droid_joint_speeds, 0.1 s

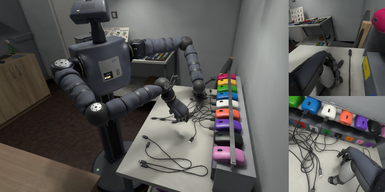R joints 73 3 -84 90 -124 75 -102, 463 162 92, -31 19 -93, 93 27 -25, 50, tips 15 2 124, 15 91 125, 6 43 74, -10 40 66, -21 39 59. L joints 87 70 -126 101 -118 96 20, 359 551 -5, 20 42 -89, 88 -48 -3, 8, tips 19 -30 105, 18 -65 107, 6 -43 74, -10 -40 66, -21 -39 59. Torso joints 688. Base. Camera 947 -409 672, -69 51 -51, 63 77 -8

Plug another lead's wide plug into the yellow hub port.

[0.00, 0.00, 0.00, 0.00, 0.00, 0.00, 0.00, 0.48, 0.000, 0.000, 0.000, 0.000, 0.000, 0.000, 0.000, 0.000, 0.000, 0.000, 0.000, 0.000, 0.000, 0.000, 0.000, 0.00, 0.00, 0.00, 0.00, 0.00, 0.00, 0.00, 0.95, 0.001, -0.022, 0.000, 0.001, 0.020, 0.001, 0.000, 0.000, 0.000, 0.000, 0.000, 0.000, 0.000, 0.000, 0.000, 0.000, 0.000, 0.000, 0.00]
